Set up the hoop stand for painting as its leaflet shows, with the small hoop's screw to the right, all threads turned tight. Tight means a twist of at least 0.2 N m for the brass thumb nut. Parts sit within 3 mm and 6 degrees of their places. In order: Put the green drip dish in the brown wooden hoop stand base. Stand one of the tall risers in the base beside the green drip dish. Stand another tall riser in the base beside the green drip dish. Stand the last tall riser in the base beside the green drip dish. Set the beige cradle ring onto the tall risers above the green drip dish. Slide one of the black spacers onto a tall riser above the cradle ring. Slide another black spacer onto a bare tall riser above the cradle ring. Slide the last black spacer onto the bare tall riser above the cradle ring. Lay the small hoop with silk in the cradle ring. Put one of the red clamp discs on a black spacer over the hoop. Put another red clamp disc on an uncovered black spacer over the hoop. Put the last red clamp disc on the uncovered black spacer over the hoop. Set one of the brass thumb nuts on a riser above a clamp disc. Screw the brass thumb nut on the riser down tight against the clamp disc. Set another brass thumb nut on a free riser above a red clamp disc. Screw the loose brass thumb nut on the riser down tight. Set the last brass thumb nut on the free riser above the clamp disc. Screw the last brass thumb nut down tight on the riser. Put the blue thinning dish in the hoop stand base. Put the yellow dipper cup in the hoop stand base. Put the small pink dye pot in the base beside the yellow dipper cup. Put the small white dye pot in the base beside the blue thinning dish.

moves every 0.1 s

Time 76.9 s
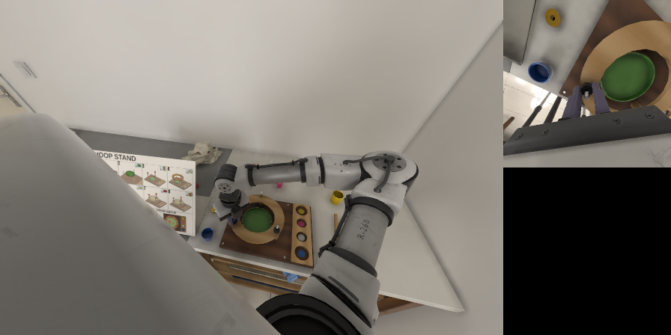C543 R482649329500600500584500555021e568567310

R500503500
hold
hold
hold
hold
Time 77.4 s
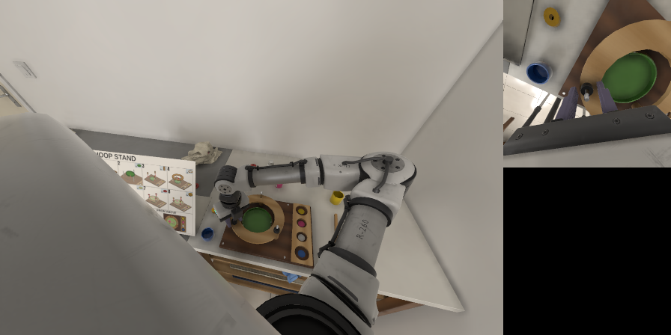C543 R482650329500600500584500555036e568568310

R500491500
R500481500500500500506
R501473501e502484494
R503471503500502500500
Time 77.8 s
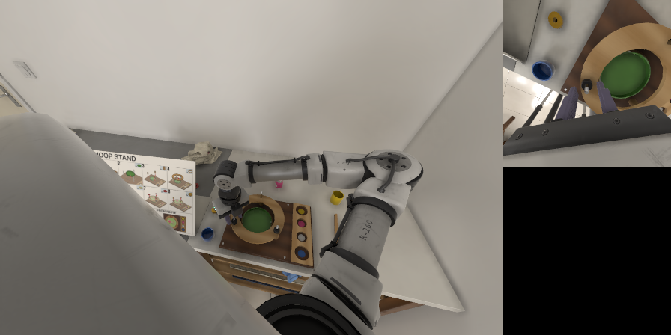C543 R482643329500600500584500555036e568565309

R511475511500505500500
R520482521500507500500
R531490532500510500500e514497485
R536496538500512500500e514501486
